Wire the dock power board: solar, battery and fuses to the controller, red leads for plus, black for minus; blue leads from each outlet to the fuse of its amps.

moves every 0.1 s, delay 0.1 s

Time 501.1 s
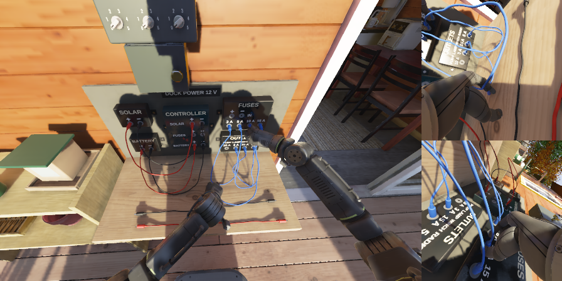C546 R544608367495524597400500495012t513522604i512557605m505537562r491534556l482533550e601609262 L501656317473595516449500414042t511483604i517439605m503419605r491465553l482467548e444631243

L496499487492502487500
L498499493495501491500
hold
hold
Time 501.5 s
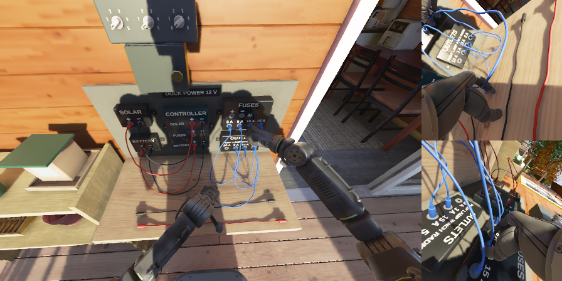C546 R544608367495524597400500495012t513522604i512557605m505537562r491534556l482533550e601609262 L501656314484598510447500415042t511483604i517439605m503419605r491465553l482467548e442631241

hold
hold
Li500493500m500493500
Li500483500m500484497
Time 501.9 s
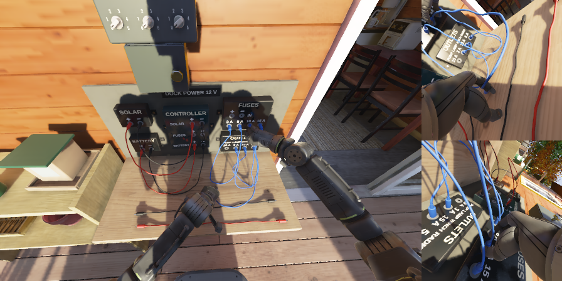C546 R544608367495524597400500495012t513522604i512557605m505537562r491534556l482533550e601609262 L501656314486599509447500415042t511483604i518438605m503419605r491465553l482467548e441631241

Li500489501m501482496
Li500494501m501482495
Li500497501m500486495
Li500495500m500489496
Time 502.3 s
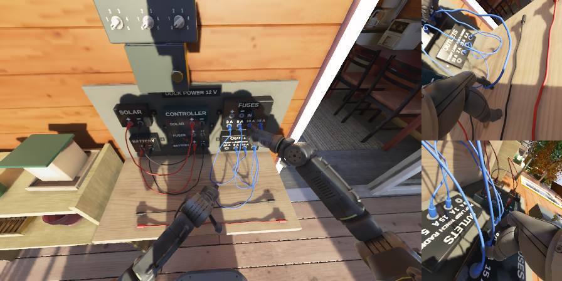C546 R544608367495524597400500495012t513522604i512557605m505537562r491534556l482533550e601609262 L501656314486599509447500415060t511483604i518425606m504397601r491465553l482467548e441631241

Li500494499m500492497
Li500494499m500493498
Lm500494498
Li500497500m500494497
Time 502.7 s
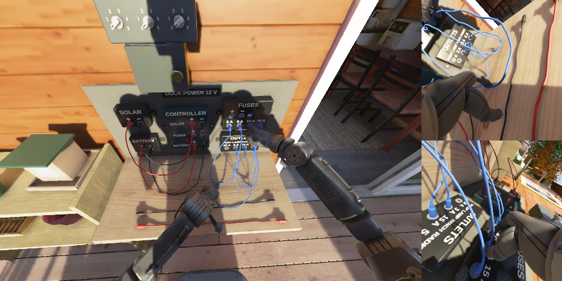C546 R544608367495524597400500495012t513522604i512557605m505537562r491534556l482533550e601609262 L501656314486599509447500415069t511483604i518417606m503386597r491465553l482467548e441631241

Li500497499m500495497
hold
hold
hold
